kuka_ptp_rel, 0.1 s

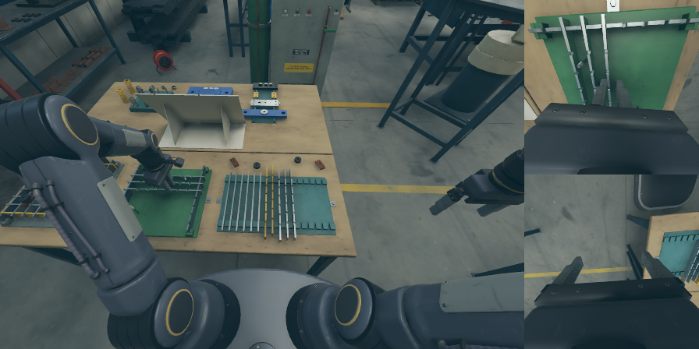R joints 21 -1 -19 98 -17 71 -36, 293 -488 259, 0 0 -100, 0 100 0, 110. L joints 2 33 -24 97 -9 44 67, 459 361 86, 0 0 -100, -99 14 0, 17. Torso joints 522. Base. Camera 46 2 723, 60 2 -80, 3 -100 0

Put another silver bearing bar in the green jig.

L: PTP_REL {A1 -2.56, A2 -0.35, A3 0.51, A4 2.24, A5 -1.24, A6 -0.95, A7 0.18}
